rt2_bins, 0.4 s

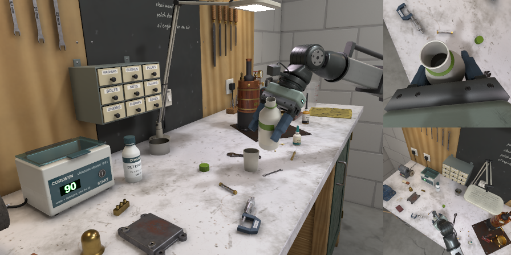R 512 686 1034, 31 49 -81, 95 -22 23, 59. Camera 255 1354 1244, 57 -78 -27, -81 -58 -4

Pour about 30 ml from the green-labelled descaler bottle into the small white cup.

0 163 78 117 88 104 101 107
